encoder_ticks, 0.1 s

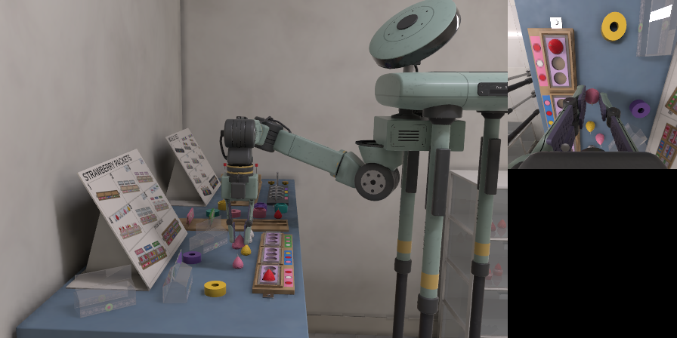R joints 22 108 -80 109 110 -93 -1, 598 261 96, 0 0 -100, 100 0 0, 22. Torso joints 593. Base. Camera 491 1389 447, 6 -98 -16, -100 -7 1
2303,3274,1142,3285,3298,985,2032,22,593,0,0,2048

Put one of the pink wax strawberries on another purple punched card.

2361,3279,1180,3386,3330,989,2081,19,592,0,0,2048
